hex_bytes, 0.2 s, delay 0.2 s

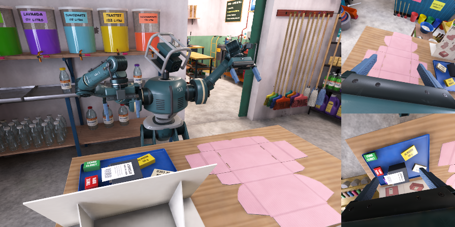R -193 336 741, 5 99 -14, 96 0 29, 110. L 368 230 934, 21 64 -74, -96 0 -27, 110. Base. Camera 1429, 0 40 92, 100 0 0

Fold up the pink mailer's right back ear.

800800800800800800000800800800800800800000822909813
